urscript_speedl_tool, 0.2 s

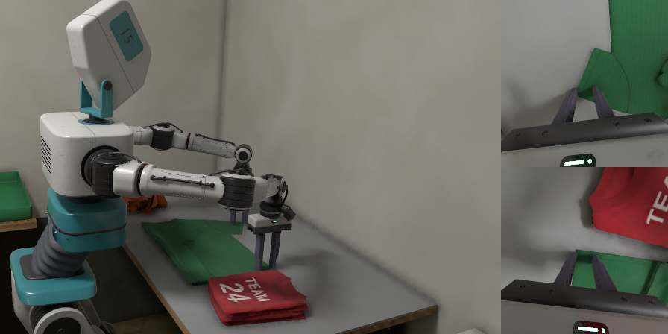R 101 709 1449, 0 100 0, -87 0 -49, 38. L 10 708 1805, 0 100 0, -87 0 -49, 38. Base. Camera 725, 2 27 96, 100 -8 0

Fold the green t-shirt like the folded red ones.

speedl(in_tool([-0.003, -0.002, 0.001, 0.03, -0.02, 0.00]), a=5) # right
rq_move(185) # right
speedl(in_tool([-0.001, -0.001, 0.002, 0.00, 0.00, 0.00]), a=5) # left
rq_move(186) # left
set_base([0.000, 0.000, 0.00])
